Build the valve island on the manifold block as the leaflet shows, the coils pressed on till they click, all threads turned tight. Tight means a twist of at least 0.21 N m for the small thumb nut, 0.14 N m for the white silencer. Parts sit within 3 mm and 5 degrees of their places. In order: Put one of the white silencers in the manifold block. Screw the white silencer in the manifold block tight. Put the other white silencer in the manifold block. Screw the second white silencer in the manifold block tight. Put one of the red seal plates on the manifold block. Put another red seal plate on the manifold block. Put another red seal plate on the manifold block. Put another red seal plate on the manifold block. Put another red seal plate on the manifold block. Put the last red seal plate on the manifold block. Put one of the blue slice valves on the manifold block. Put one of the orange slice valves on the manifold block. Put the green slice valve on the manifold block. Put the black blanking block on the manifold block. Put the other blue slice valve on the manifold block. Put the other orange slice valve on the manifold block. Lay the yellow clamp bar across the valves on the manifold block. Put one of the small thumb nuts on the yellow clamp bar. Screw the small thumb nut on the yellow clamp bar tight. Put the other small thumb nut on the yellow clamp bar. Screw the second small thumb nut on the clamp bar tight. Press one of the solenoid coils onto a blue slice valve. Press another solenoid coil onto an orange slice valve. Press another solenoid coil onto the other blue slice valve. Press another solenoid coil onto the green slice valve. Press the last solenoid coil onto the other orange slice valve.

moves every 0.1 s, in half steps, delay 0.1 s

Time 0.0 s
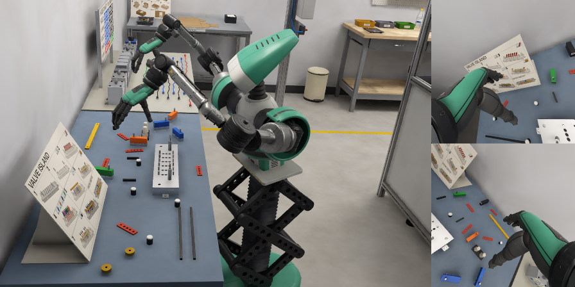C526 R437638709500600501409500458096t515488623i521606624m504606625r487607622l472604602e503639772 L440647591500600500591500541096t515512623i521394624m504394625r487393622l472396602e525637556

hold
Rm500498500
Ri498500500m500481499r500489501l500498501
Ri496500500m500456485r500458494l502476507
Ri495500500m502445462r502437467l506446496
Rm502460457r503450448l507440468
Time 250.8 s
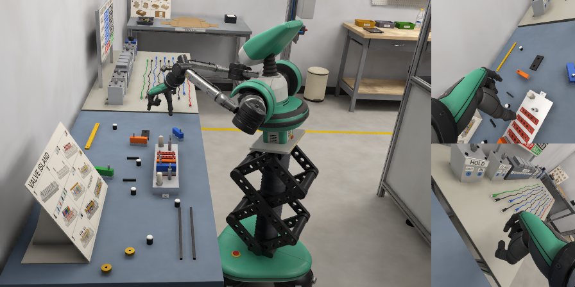C526 R452701809501600500447500585012t517527606i517566608m506543574r490540566l479540559e540669827 L454667672500600500591500458059t515503625i515403625m506456574r490460566l479461559e539646611

R480506492
L501498501
R499500501
hold
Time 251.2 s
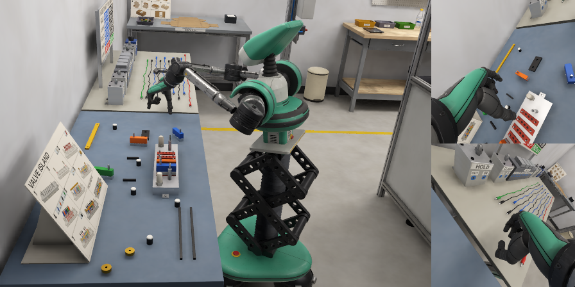C526 R447703807500600500450500587012t517527606i517566608m506543574r490540566l479540559e536668821 L454667673500600500590500456059t515503625i515403625m506456574r490460566l479461559e537646611

hold
hold
B501501502
B502504509
B504507520
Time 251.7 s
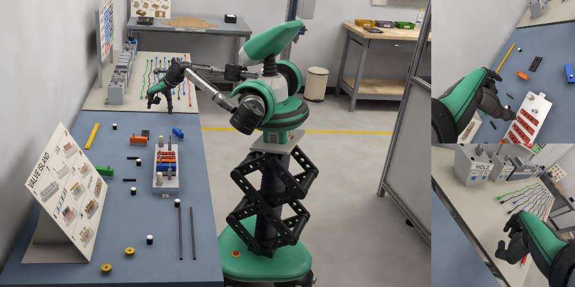C526 R446703806500600500450500587012t517527606i517566608m506543574r490540566l479540559e536668821 L454666673500600500590500456059t515503625i515403625m506456574r490460566l479461559e537646611

B506511531
B509515540
B511520549
B512523558
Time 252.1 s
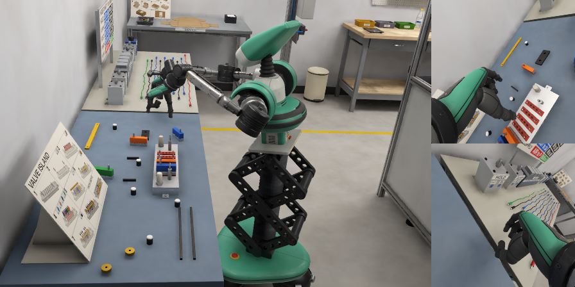C526 R436703792500600500443500582012t517527606i517566608m506543574r490540566l479540559e524668814 L455666659500600500593500464059t515503625i515403625m506456574r490460566l479461559e543646604

B513525566
B514527572
B515530576
R501498499 B516531580
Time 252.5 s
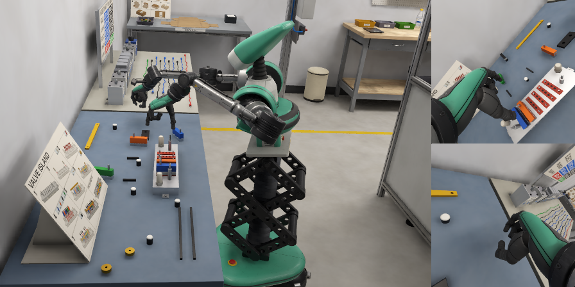C526 R417703755500600500429500570012t517527606i517566608m506543574r490540566l479540559e499668793 L460667628500600500598500482059t515503625i515403625m506456574r490460566l479461559e557646591

B517532582
B517532583
B516532581
B515530579
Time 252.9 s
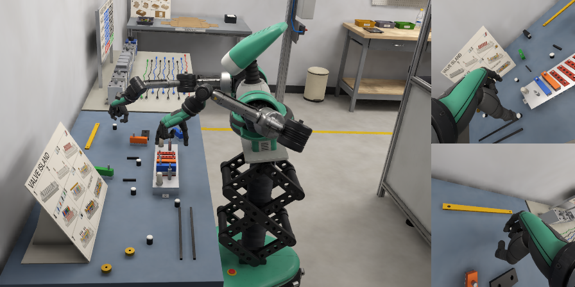C526 R403703705500600500414500551012t517527606i517566608m506543574r490540566l479540559e474668761 L475667592500600500600500506059t515503625i515403625m506456574r490460566l479461559e578646579

B515529575
B514527571
B513525564
B512521556
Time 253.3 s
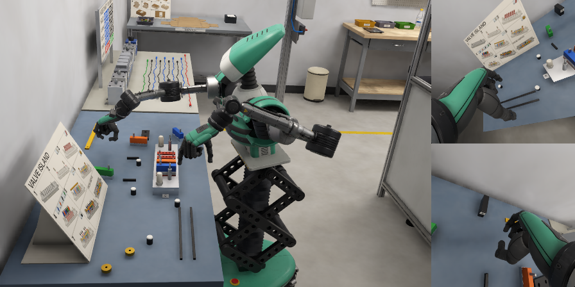C526 R401703656500600500405500531012t517527606i517566608m506543574r490540566l479540559e458668727 L496667562500600500596500528059t515503625i515403625m506456574r490460566l479461559e600646572

B510518547
B508515538
B506511528
L500498503 B504506517
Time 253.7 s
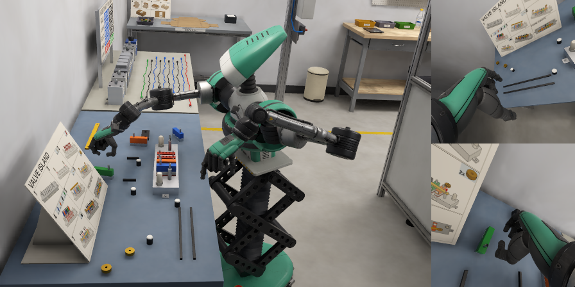C526 R406703625500600500401500517012t517527606i517566608m506543574r490540566l479540559e452668703 L514667545500600500591500541059t515503625i515403625m506456574r490460566l479461559e615646570

hold
hold
hold
hold
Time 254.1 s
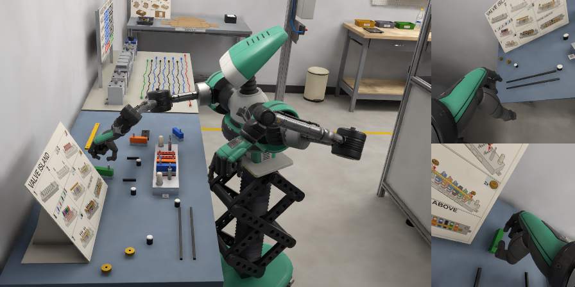C526 R407703618500600500401500514012t517527606i517566608m506543574r490540566l479540559e451668698 L517667542500600500590500544059t515503625i515403625m506456574r490460566l479461559e618646570

hold
R495504509500502500500t500497500i500504500
R490506520500504500500t499491500i499509500
R491504519t498489503i498514503
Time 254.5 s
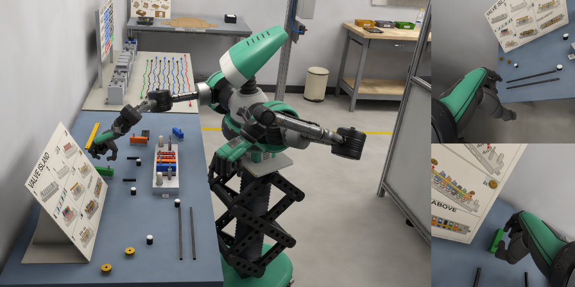C526 R407703619500600500401500514013t517527606i517567608m506543574r490540566l479540559e451668699 L518667542500600500590500544059t515503625i515403625m506456574r490460566l479461559e617646570

Rt498485511i498516512
R500500500t499485515i499516517
Rt501481513i500516512
R500500500t502486507i500512505
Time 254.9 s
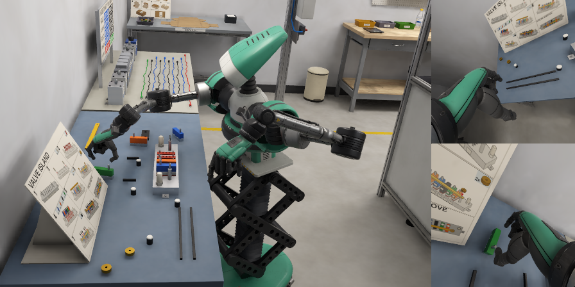C526 R406704622500600500401500516041t515510617i515588621m506543574r490540566l479540559e450669700 L517667542500600500590500544059t515503625i515403625m506456574r490460566l479461559e617646570

Rt501492503i500506501
Rt500496501
Rt498498500
R500500500
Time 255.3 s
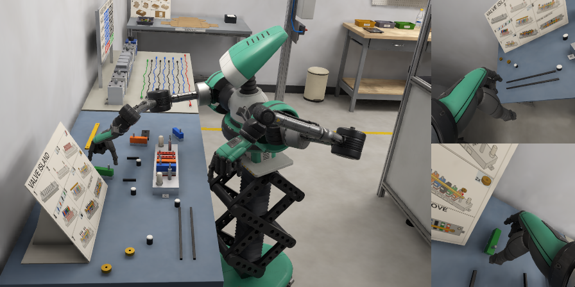C526 R406704622500600500401500516061t516495625i515599625m506543574r490540566l479540559e450669700 L517667542500600500590500544059t515503625i515403625m506456574r490460566l479461559e617646570

R500506500
R501514501500498500500
R501524501
R500530500
